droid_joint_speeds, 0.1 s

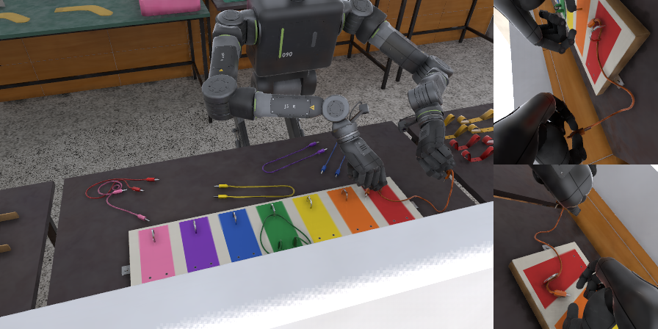R joints 87 22 -81 85 47 -62 43, 633 -11 50, 14 -2 -99, 90 43 12, 14, tips 17 27 106, 17 67 108, 6 44 74, -10 40 66, -21 39 60. L joints 68 36 -56 92 27 -48 -30, 706 172 108, 79 36 -50, -42 91 0, 1, tips 18 -34 107, 19 -55 108, 7 -45 63, -10 -43 55, -22 -42 50. Torso joints 191. Base. Camera 1252 -490 748, -74 19 -65, 26 96 -1

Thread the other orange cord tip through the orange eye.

[0.17, -0.11, -0.31, -0.04, -0.06, 0.09, -0.34, 0.86, 0.000, 0.000, 0.000, 0.000, 0.000, 0.000, 0.000, 0.000, 0.000, 0.000, 0.000, 0.000, 0.000, 0.000, 0.000, -0.03, -0.01, -0.01, -0.03, -0.02, 0.03, 0.00, 0.99, 0.000, 0.000, 0.000, 0.000, 0.000, 0.000, 0.000, 0.000, 0.000, 0.000, 0.000, 0.000, 0.000, 0.000, 0.000, 0.012, 0.000, 0.000, 0.00]
